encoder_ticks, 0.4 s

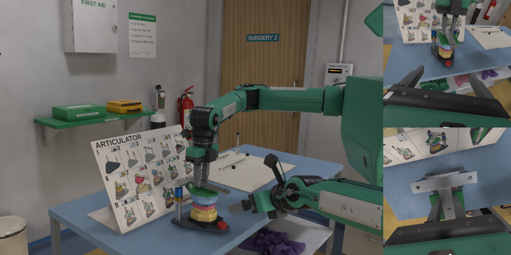R joints 89 14 -94 84 -91 86 -75, 614 10 142, 0 0 -100, -57 -82 0, 27. L joints 47 78 -69 136 61 -21 8, 466 193 156, 50 -71 -50, -82 -57 -1, 110. Torso joints 689. Base. Camera 538 1056 540, 10 -97 -21, -99 -11 3
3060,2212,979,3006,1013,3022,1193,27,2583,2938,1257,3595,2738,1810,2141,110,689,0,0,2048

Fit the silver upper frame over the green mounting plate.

3056,2211,977,3004,1008,3017,1192,0,2583,2939,1257,3595,2738,1810,2141,110,689,0,0,2048
